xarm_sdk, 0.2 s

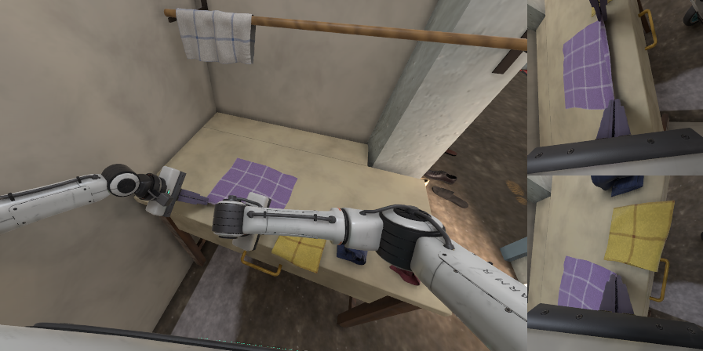R 442 21 804, 45 -26 -85, -83 23 -51, 2. L 501 247 803, 39 -42 -82, -83 23 -51, 2. Base. Head 6 49. Camera 148 8 1358, 66 7 -75, 10 -100 0
right.set_servo_cartesian([441.5, 20.6, 804.0, -149.2, -6.6, -109.4])
right.set_gripper_position(14)
left.set_servo_cartesian([501.1, 246.6, 803.4, -148.2, -15.4, -114.5])
left.set_gripper_position(12)
base.move(0.0, 0.0, 0.0)
head.move(5.7, 48.7)

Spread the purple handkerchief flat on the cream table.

right.set_servo_cartesian([439.4, 20.5, 805.9, -148.5, -6.9, -109.5])
right.set_gripper_position(173)
left.set_servo_cartesian([500.0, 246.5, 805.4, -147.8, -15.2, -114.6])
left.set_gripper_position(171)
base.move(0.1, 0.0, 0.0)
